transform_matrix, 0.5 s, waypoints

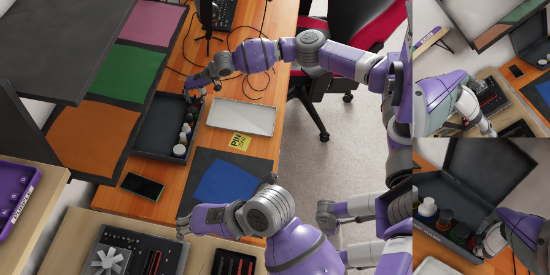R 707 -300 58, 0 0 -100, 100 0 0, 24, tips 15 25 125, 24 65 126, 6 64 125, -11 43 55. L 509 315 362, 0 0 -100, -100 0 0, 96, tips 15 12 123, 21 -106 124, 4 -106 125, -13 -107 122. Base. Camera 447 596 1128, 14 -56 -82, -97 -22 -1
right matrix: 0.003 1.000 0.000 0.707 1.000 -0.003 0.000 -0.300 0.000 0.000 -1.000 0.058; gripper: 0.024; thumb: 0.015 0.025 0.125; index: 0.024 0.065 0.126; middle: 0.006 0.064 0.125; ring: -0.011 0.043 0.055
left matrix: 0.000 -1.000 0.000 0.509 -1.000 0.000 0.000 0.315 0.000 0.000 -1.000 0.362; gripper: 0.096; thumb: 0.015 0.012 0.123; index: 0.021 -0.106 0.124; middle: 0.004 -0.106 0.125; ring: -0.013 -0.107 0.122
base: 0.000 0.000 0.000

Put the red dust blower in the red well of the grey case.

right matrix: 0.018 1.000 0.003 0.707 1.000 -0.018 0.005 -0.300 0.005 0.003 -1.000 0.058; gripper: 0.038; thumb: 0.015 0.017 0.125; index: 0.024 0.075 0.126; middle: 0.006 0.074 0.126; ring: -0.011 0.042 0.059
left matrix: 0.000 -1.000 0.001 0.509 -1.000 0.000 0.000 0.315 0.000 -0.001 -1.000 0.361
